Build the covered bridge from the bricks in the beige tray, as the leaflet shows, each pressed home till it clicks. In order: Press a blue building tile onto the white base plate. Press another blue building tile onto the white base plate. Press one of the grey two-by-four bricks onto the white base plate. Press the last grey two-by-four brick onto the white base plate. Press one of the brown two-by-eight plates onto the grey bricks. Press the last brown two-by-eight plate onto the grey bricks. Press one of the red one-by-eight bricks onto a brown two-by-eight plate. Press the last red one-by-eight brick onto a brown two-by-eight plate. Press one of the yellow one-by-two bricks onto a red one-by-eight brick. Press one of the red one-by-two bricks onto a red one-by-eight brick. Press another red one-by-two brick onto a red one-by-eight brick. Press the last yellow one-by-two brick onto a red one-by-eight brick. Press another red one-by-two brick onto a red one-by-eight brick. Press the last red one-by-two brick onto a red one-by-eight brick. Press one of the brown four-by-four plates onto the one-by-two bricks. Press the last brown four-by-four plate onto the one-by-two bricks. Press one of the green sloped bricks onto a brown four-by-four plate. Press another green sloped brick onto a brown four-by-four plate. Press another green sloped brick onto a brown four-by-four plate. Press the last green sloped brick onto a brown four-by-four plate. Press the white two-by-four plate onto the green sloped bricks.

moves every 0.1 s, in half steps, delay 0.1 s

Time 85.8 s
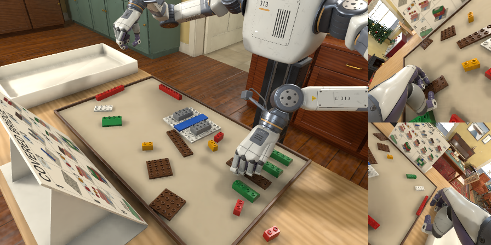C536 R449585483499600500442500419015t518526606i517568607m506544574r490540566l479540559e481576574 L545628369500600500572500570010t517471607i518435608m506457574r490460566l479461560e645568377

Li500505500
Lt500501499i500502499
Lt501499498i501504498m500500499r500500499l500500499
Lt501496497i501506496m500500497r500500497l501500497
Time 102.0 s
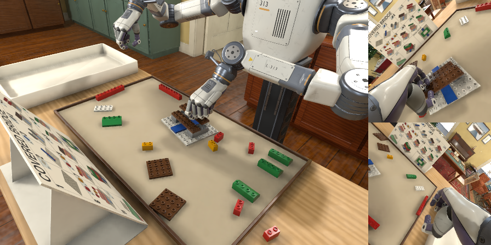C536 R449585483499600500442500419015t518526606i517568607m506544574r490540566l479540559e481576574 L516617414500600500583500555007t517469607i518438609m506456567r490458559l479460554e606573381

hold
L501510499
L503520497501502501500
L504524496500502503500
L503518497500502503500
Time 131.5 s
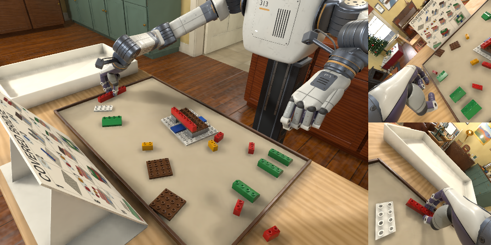C536 R431623466500600500421500561013t515531624i523559625m507559625r490540566l479539559e478587528 L567585363500600500583500556015t517474606i517432608m506457574r490460566l478461559e669551382

Rm499493497l501500497
Rt502516495i498490496r500500497
Rr500500497l501501498
Ri498490496l500500498
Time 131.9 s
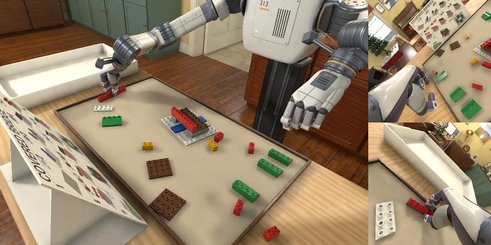C536 R431623466500600500421500562010t515533624i524558626m506559625r491540562l479539556e478587528 L567585363500600500583500556015t517474606i517432608m506457574r490460566l478461559e669551382

Rr500500497l500500498
hold
R500498500r499501497l500501498
R500486500
R501470499
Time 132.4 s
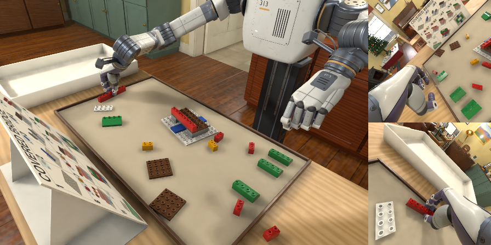C536 R431623466500600501421500561010t515533624i524558625m506559625r490541558l479540553e478586528 L567585363500600500583500556015t517474606i517432608m506457574r490460566l478461559e669551382

R509450495500492500500r500501499l500501498
R522438488500482500500e481464509
R552446472500470500500e478456514
R582464456500462500500i498490496r500501499e483462508
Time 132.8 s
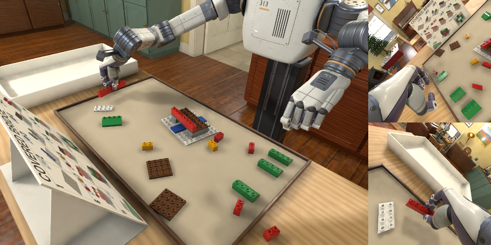C536 R433613464500600500417499555010t515533624i524558625m506559625r490542557l478541551e475580530 L567585363500600500583500556015t517474606i517432608m506457574r490460566l478461559e669551382

R602482446500458497500e490476495
R605486443500458497500e497486484
R606488442500458497500e500490476
R605486440500456500500e502490469
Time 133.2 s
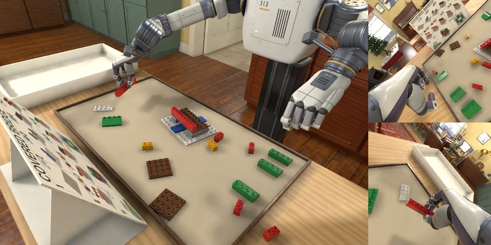C536 R453609454500600501405500530010t515533624i524558625m506559625r490542556l478542551e474577527 L567585363500600500583500556015t517474606i517432608m506457574r490460566l478461559e669551382

R605486443500456500500e498474464
R605486443499458499500e494456460
R605488443500458497500e491442457
R604490442499458499500e496434447
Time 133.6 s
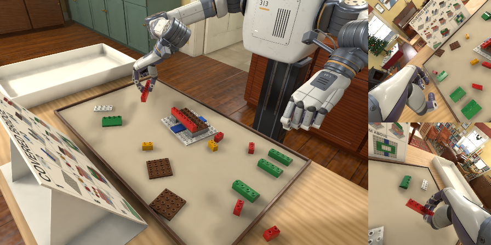C536 R473607443499600500400499501010t515533624i524558625m506559625r490542556l478542551e473570519 L567585363500600500583500556015t517474606i517432608m506457574r490460566l478461559e669551382

R605492443500458500500e502436442
R603494444500458500500e512456438
R605494443500456497500e520478436
R602496443500458497500
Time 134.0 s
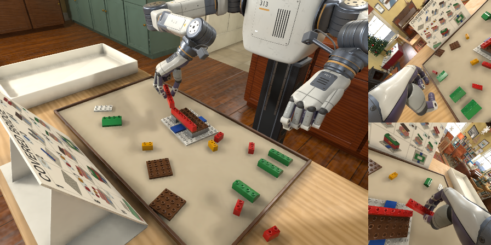C536 R494605431499600500404499473010t515533624i524558625m506559625r490542556l478542551e475560507 L567585363500600500583500556015t517474606i517432608m506457574r490460566l478461559e669551382

R590506451499462499500
R576520459500466500500
R545534475500476500500
R519538491500486500500
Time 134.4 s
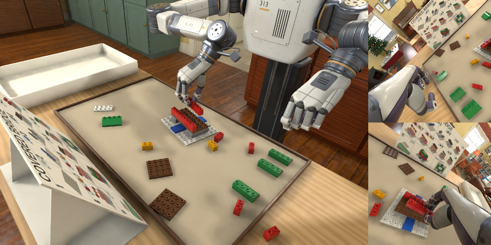C536 R511607422499600501414500449010t515533624i524558625m506559625r490542556l478542551e479562498 L567585363500600500583500556015t517474606i517432608m506457574r490460566l478461559e669551382

R501530499499494499500t503516495i497489496r500501500
R499516501
hold
hold
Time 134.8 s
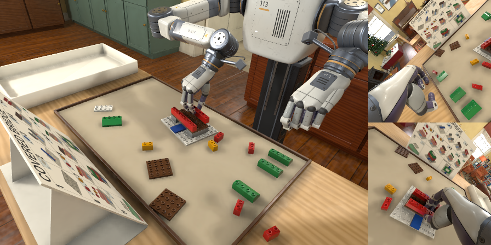C536 R512612422500600500416500446010t515533624i523558625m506559625r490543556l478542551e479565499 L567585363500600500583500556015t517474606i517432608m506457574r490460566l478461559e669551382

R500500500
hold
hold
R500506500499500501500
R500512500498498504500
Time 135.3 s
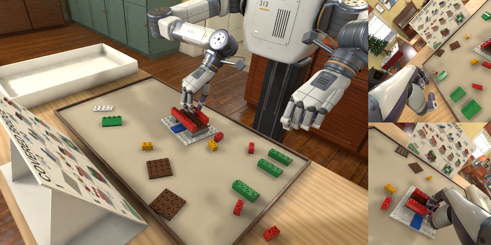C536 R512613422500600500416500446010t515533624i523558625m506559625r490543556l478542551e479565499 L567585363500600500583500556015t517474606i517432608m506457574r490460566l478461559e669551382

R500516500497498506500
R500512497e500500500
Re502494496
hold
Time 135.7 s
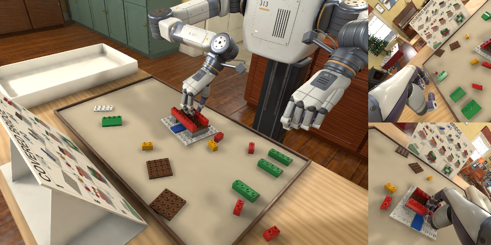C536 R512615421497600498416497445010t515533624i523558625m506559625r490543556l478542551e479565499 L567585363500600500583500556015t517474606i517432608m506457574r490460566l478461559e669551382

hold
R500504500500500500500
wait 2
R499504499t503524491i498485494m500491496
Rt504528489i498483493m500489495
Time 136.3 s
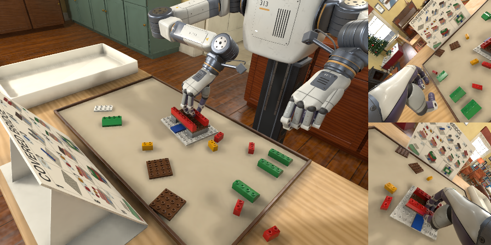C536 R512615421497600498417496445010t515533624i523558625m506559625r490543556l478542551e479565499 L567585363500600500583500556015t517474606i517432608m506457574r490460566l478461559e669551382

R499512499i497482493
R499522499t504528488
R499530499
R497538500
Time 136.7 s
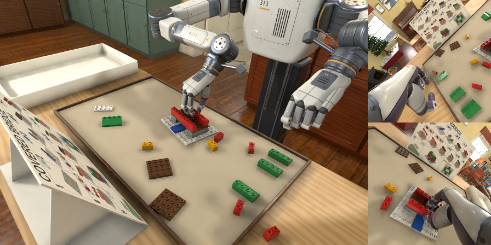C536 R512616421497600498417496445009t514533624i522557625m507558624r490543556l478542551e480566499 L567585363500600500583501556015t517474606i517432608m506457574r490460566l478461559e669551382

R497536500
R499538501t505530488i499485494m499489495
hold
R497536500
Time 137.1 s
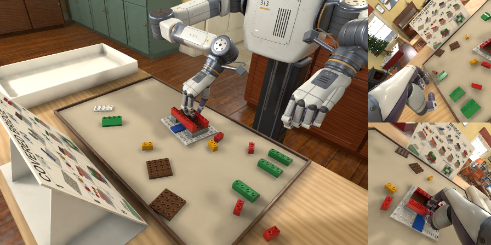C536 R512616421496600496416495445009t514533624i522557625m507558624r490543556l478542551e480566499 L568585364500600499583501556015t517474606i517432608m506457574r490460566l478461559e669551382

R497522500
R497508500
R497506500
R499506499
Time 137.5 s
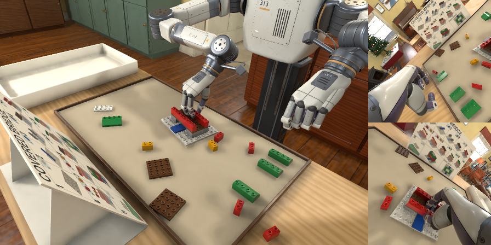C536 R512616421497600498416496445010t514533624i522557625m507557624r490543556l478542551e479566499 L567586363500600500583500556015t517474606i517432608m506457574r490460566l478461559e669551382

hold
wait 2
R497504500t502516495i499492497m499494497
R497502500t500501500i500500501m500499500
R499500499t500498500i500502500m500502500
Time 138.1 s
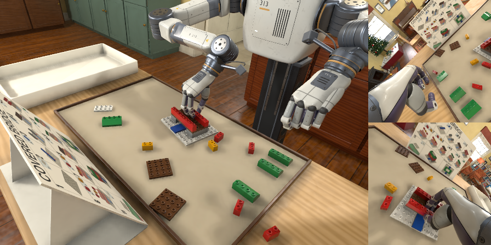C536 R512616421497600498416496445010t514532624i522557625m506558624r490543556l478542551e479566499 L567585363500600500583500556015t517474606i517432608m506457574r490460566l478461559e669551382

R500498500t500496500i500504500m500504500
R500490500t500493500i500508499m500509500r500499502l500499501
R500478500t501493500i500510500r500500504l501498505
R497466497500498500500t501497500i501506500r500498506l500499504
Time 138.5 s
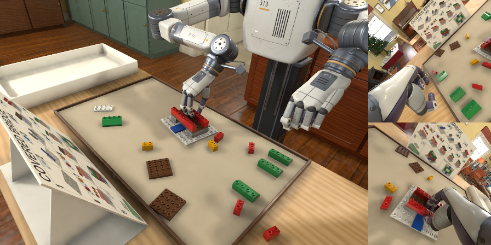C536 R512614421497600498416497445023t514526624i522563625m507565625r490543557l478541551e479565499 L567585363500600500583500556015t517474606i517432608m506457574r490460566l478461559e669551382

R490460492500494500500t501501500r500499503l500499503e494470500
R470466473500478500500r500497504l500499504
R447478453501458499500r500498503l501499504
R432492440501442499500r500499503l501500504
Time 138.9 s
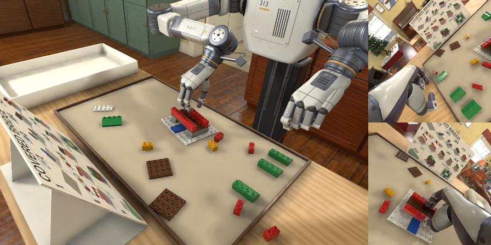C536 R508608418497600498422497437027t515526624i523568626m507568625r490540563l478539557e477560501 L567585363500600500583500556015t517474606i517432608m506457574r490460566l478461559e669551382

R424500434501436499500r500500502
R421504431501434499500
R422506428500432497500e497490503
R423510429500432497500r500501501
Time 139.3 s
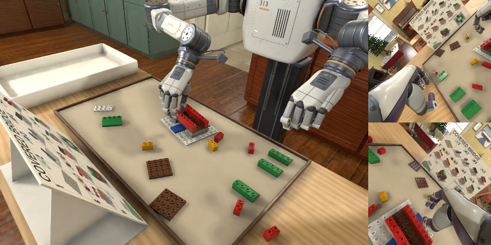C536 R494607405499600500456500410027t515526624i523568626m507568625r490540565l479539560e475558505 L567585363500600500583500556015t517474606i517432608m506457574r490460566l478461559e669551382

R424516431499434499500e514498468
R430524437499438499500e525512453
R442530447497446500500e531522448
R464536466497458500500
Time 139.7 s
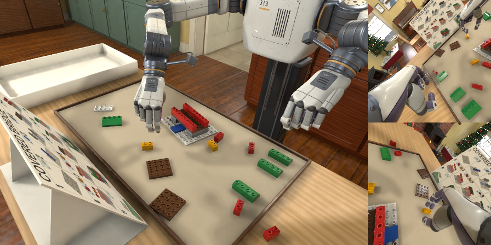C536 R480611392500600501498501400027t515526624i523568626m507568625r490540566l479539560e480559497 L567585363500600500583500556015t517474606i517432608m506457574r490460566l478461559e669551382

R482534484499474501500
R493526495499486501500
R499514499
R500506500
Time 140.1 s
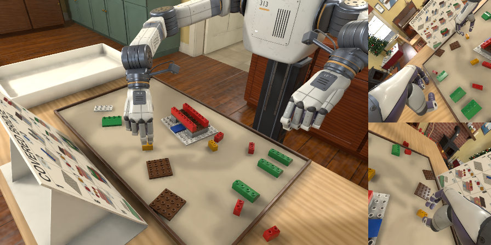C536 R476617389500600500514500401027t515526624i523568626m507568625r490540566l479539560e483563493 L567585363500600500583500556015t517474606i517432608m506457574r490460566l478461559e669551382

hold
hold
hold
R500512500
R500522500
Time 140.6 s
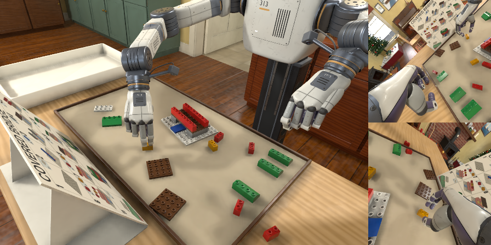C536 R476617389500600499514500401027t515526624i523568626m507568625r490540566l479539560e483564493 L567585363500600500583500556015t517474606i517432608m506457574r490460566l478461559e669551382

R500530500
R500526497
R500520497
R500512500
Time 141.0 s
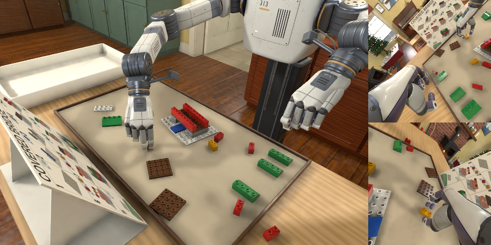C536 R476622388500600500514500401027t515526624i523568626m507568625r490540566l479539560e484566492 L567585363500600500583500556015t517474606i517432608m506457574r490460566l478461559e669551382

hold
hold
R500502500
hold
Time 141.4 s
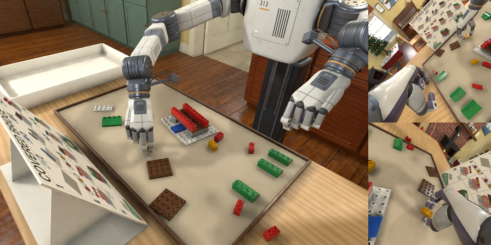C536 R476623389499600499514500401027t515526624i523568626m507568625r490540566l479539560e484567493 L567585363500600500583500556015t517474606i517432608m506457574r490460566l478461559e669551382

hold
hold
Rt500505500i500494500m500496501
hold
Rt500505500i500494500m500495500
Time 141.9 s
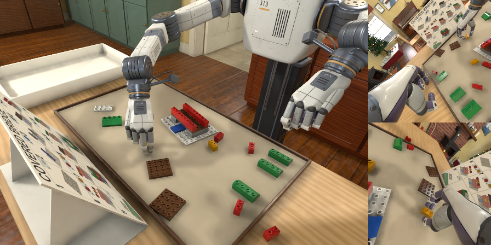C536 R476623389500600500514500401022t515528624i524565626m507566625r490540566l479539560e484567492 L567585363500600500583500556015t517474606i517432608m506457574r490460566l478461559e669551382

Rt500504500i500494500m500494500
Rt500504500i500494500m500494500
Rt500505500i500494500m500494500
Rt500503499i500497499m500498499
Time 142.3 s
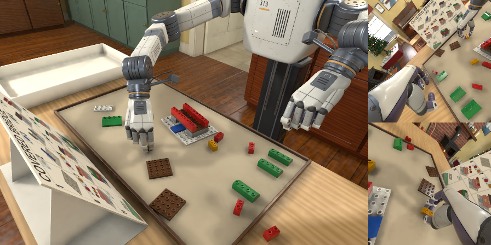C536 R476623389500600499514500401013t515531625i524559626m507560626r490540566l479539560e484567492 L567585363500600500583500556015t517474606i517432608m506457574r490460566l478461559e669551382

R500500500t501510497i499495498m499496498r500500498l500500498
Rt502517494i498492496m499494496r500500497
Rt502519493m499492496l501500497
Ri498490496m500491496r500500497
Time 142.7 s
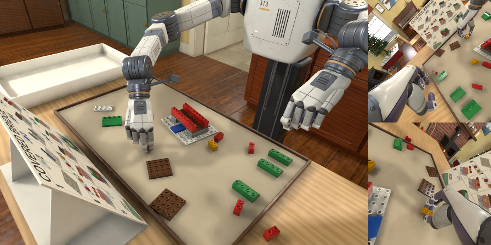C536 R476623389500600500514500401011t515533624i524558626m506559625r490540564l479539558e484567492 L567585363500600500583500556015t517474606i517432608m506457574r490460566l478461559e669551382

Rr500500497l501500497
hold
Rr499500497l500500498
Rl500500498
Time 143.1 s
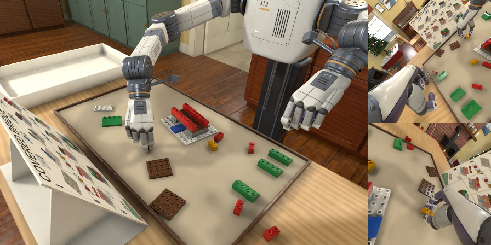C536 R476623389500600500514500401010t515533624i524558625m507559625r490540560l479539554e484567492 L567585363500600500583500556015t517474606i517432608m506457574r490460566l478461559e669551382

Rr500500497l500500498
R500494500
R500482500r500501498l500501498
R501466501500508500500
R503450503500518500500
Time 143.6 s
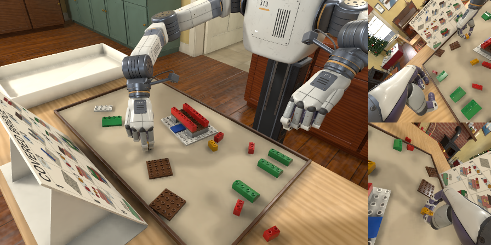C536 R476621389500600500514500401010t515533624i524558625m507559625r490541557l479540552e483565493 L567585363500600500583500556015t517474606i517432608m506457574r490460566l478461559e669551382

R511444512500534500500r500501499l500501499e475456526
R526448525500548500500e468444537
R539456540500558500500e470446538
R549464548501562499500r499502499l500501500e478462533
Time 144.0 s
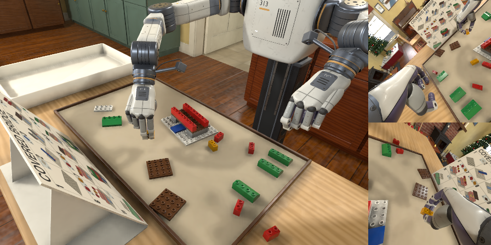C536 R479611392499600499489499401010t515533624i524558625m507559625r490542556l478541551e478556499 L567586363500600500583500556015t517474606i517432608m506457574r490460566l478461559e669551382

R551472551501564499500e486474526
R553480552501562499500e494484511
R553486552500562500500e499488501
R554490554500564500500e505488488
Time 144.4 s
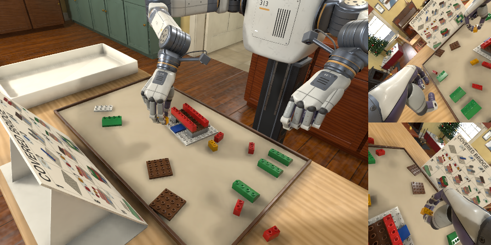C536 R489606402500600500449500414010t515533624i524558625m507559625r490543556l478542551e476552503 L567585363500600500583500556015t517474606i517432608m506457574r490460566l478461559e669551382

R553496552501560499500
R549498548501556499500
R539504537503544500500
R528512526503528500500
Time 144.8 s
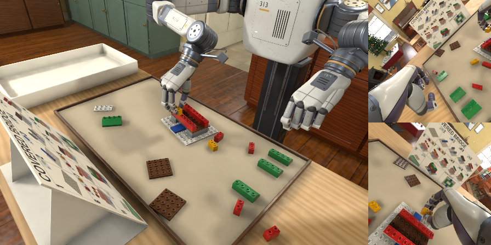C536 R499605412500600499420499440010t515533624i524558625m507559625r490543556l478542551e477552499 L567585363500600500583500556015t517474606i517432608m506457574r490460566l478461559e669552382

R516516515
R507514507501504499500
R501510501501502499500
hold
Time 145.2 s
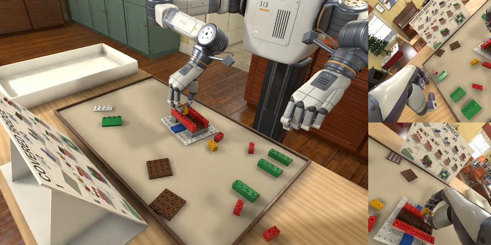C536 R502607415499600500415499447010t515533624i524558625m507559625r490543556l478542551e478553498 L567585363500600500583500556015t517474606i517432608m506457574r490460566l478461559e669552382

R501502499
hold
hold
hold
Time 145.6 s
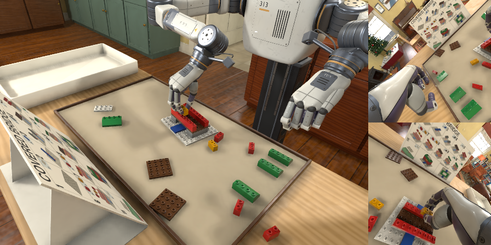C536 R502608415500600500415500447010t515533624i524558625m507559625r490543556l478542551e478553498 L567585363500600500583500556015t517474606i517432608m506457574r490460566l478461559e669552382

R501506499
R501512499499500501500
R503514500
R501510499
R501506499
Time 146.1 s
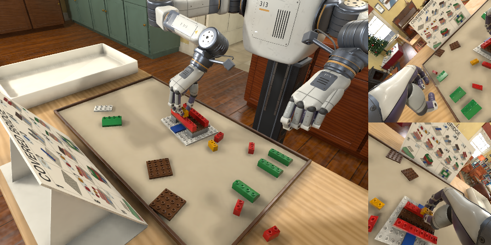C536 R502610415499600500415499447010t515533624i524558625m507559625r490543556l478542551e478555498 L567585363500600500583500556015t517474606i517432608m506457574r490460566l478461559e669552382

hold
hold
hold
hold
R499502501
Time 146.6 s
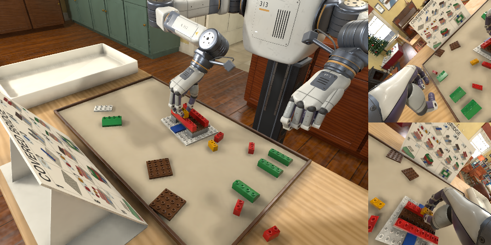C536 R502610414499600499415499447010t515533624i524558625m507559625r490543556l478542551e478555498 L567585363500600500583500556015t517474606i517432608m506457574r490460566l478461559e669552382

hold
R496502501
hold
R494502500
R494502497
R497502497
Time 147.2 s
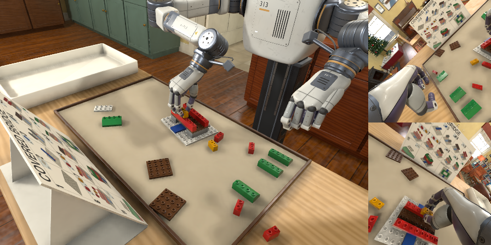C536 R502610414499600500415499447010t515533624i524558625m507559625r490543556l478542551e478555498 L567585363500600500583500556015t517474606i517432608m506457574r490460566l478461559e669552382

R504500499
R506500503
R505500506
R500500506
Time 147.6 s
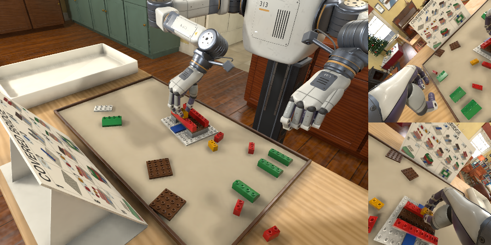C536 R502610415499600500415499447010t515533624i524558625m507559625r490543556l478542551e478555498 L567585363500600500583500556015t517474606i517432608m506457574r490460566l478461559e669552382

R497502503
R496506498
R497512497
R500516497
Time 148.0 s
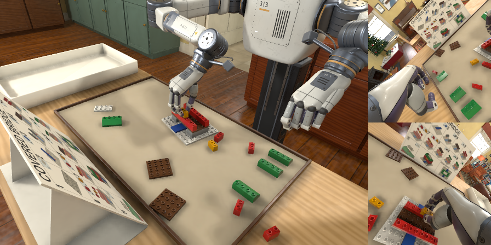C536 R502610415499600499415499447010t515533624i524558625m507558625r490543556l478542551e478555498 L567585363500600500583500556015t517474606i517432608m506457574r490460566l478461559e669552382

R499518499
R499514499t502518495i499492498
hold
R499510499
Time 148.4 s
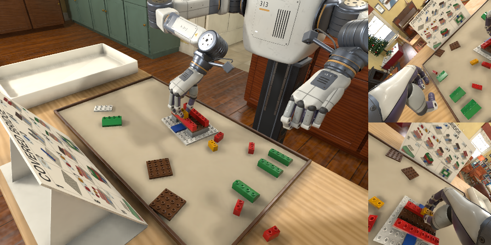C536 R502611415499600499415499447010t515532624i524557626m507558625r490543556l478542551e478556498 L567585363500600500583500556015t517474606i517432608m506457574r490460566l478461559e669552382

R499506499
R499506499e500496500
R499506499e500496500
Re500498500
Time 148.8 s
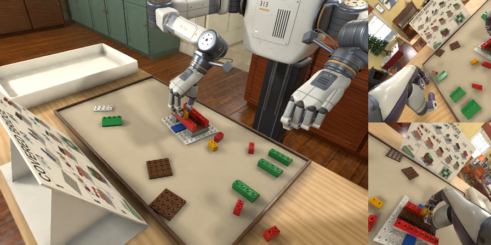C536 R502611415499600499415499447010t515532625i524557626m507558625r490543556l478542551e478555498 L567585363500600500583500556015t517474606i517432608m506457574r490460566l478461559e669551382

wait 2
R499504499t501510498i499496499m499496499
R499502499t500501500i500500501m500499500
R499500499t500498500i500502500m500502500
R499498499t500496499i500504499m500504499
R500490500i500504499
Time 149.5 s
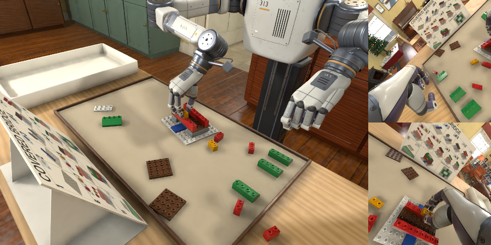C536 R502611415499600500415499447014t515530625i524558626m507559625r490543556l478542551e478555498 L567585363500600500583500556015t517474606i517432608m506457574r490460566l478461559e669551382

R500478500i500503500
R500466500t500501500i500503500r500499501l500499501
R500460500t500502501m500501501r500499502l500500503
R501470499r500498506l500499504
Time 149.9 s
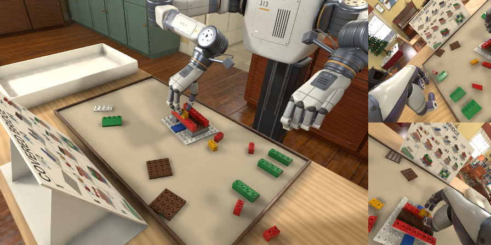C536 R502606415499600500415499447019t515528624i524563626m507562625r490543556l478542552e478552498 L567585363500600500583500556015t517474606i517432608m506457574r490460566l478461559e669551382

Rt500502500r500499504l501498506
Rr500499507
Rl501500502
Rr500499503l500500502
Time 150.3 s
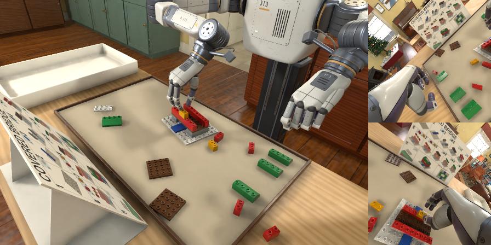C536 R502603415499600500415499447018t515530624i524564625m507563625r490541563l478540558e478552498 L567585363500600500583500556015t517474606i517432608m506457574r490460566l478461559e669551382

Ri500499500r500500502 Lt500501501i500499502m500500501
Lt500506509i499491511m499499512
Rl501499501 Lt502519517i501477517m498490532
Lt499527516i503468513m499462547
